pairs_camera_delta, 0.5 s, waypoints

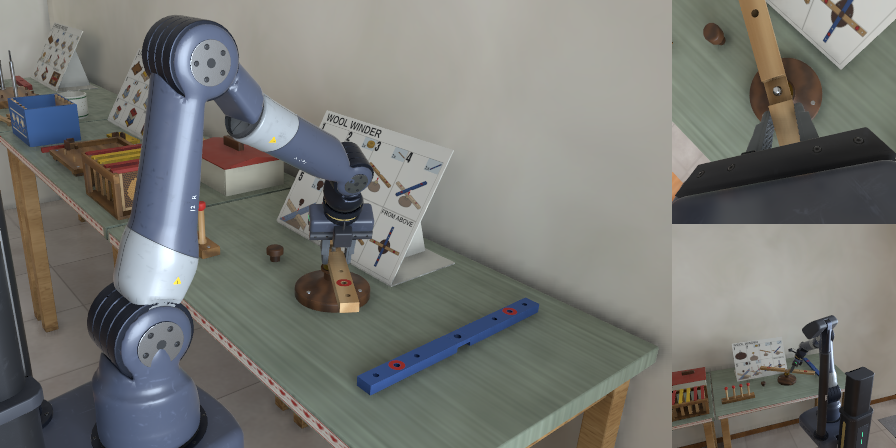R 0 60 1236, -8 67 74, 99 -2 12, 32. Base. Camera 625, 3 -92 -38

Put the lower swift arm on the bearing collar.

position x=+0 y=+11 z=+4 rotation rx=-0.1 ry=+0.0 rz=+0.1 grip=-12 | base forward=+0 left=+0 turn_left=+0.0
